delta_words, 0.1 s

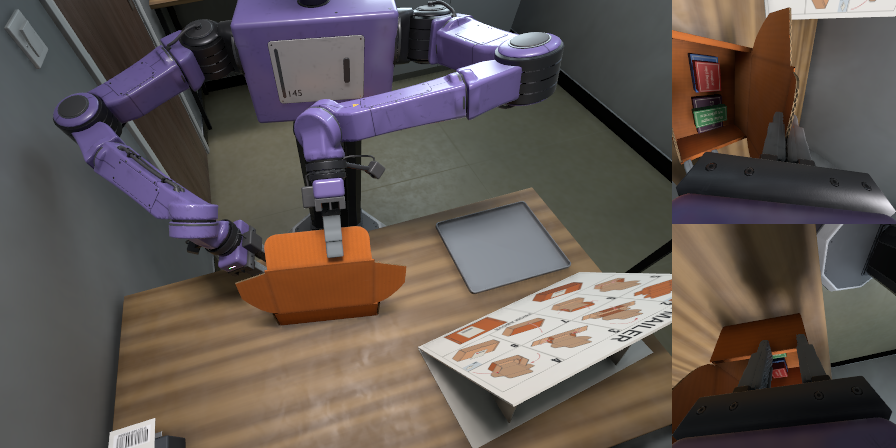R -184 659 353, 42 91 4, -9 0 100, 35. L -30 519 309, 6 67 -74, 6 -74 -67, 6. Base. Camera 1579, -4 82 57, 100 5 0

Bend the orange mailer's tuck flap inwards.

R down 3 tipaway 0 close 1 L right 1 down 3 near 15 tipnear 11 tipright 1 close 6 B500500500
